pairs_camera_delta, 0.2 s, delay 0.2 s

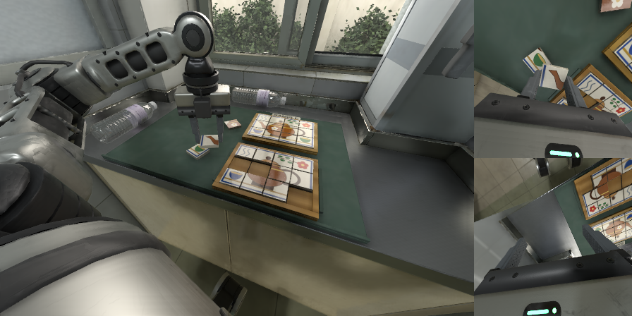R 285 -76 142, 0 74 67, -83 -38 42, 110. L -72 -54 409, -1 74 67, 100 -4 6, 46. Base. Head 34 42. Camera 299, 0 -74 -67

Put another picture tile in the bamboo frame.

R: position x=+0 y=+0 z=+0 | L: position x=+73 y=+38 z=-33 rotation rx=-0.1 ry=+16.9 rz=+15.0 grip=-6 | base forward=+0 left=+0 turn_left=+0.0 | head pan=-0.1 tilt=-0.1
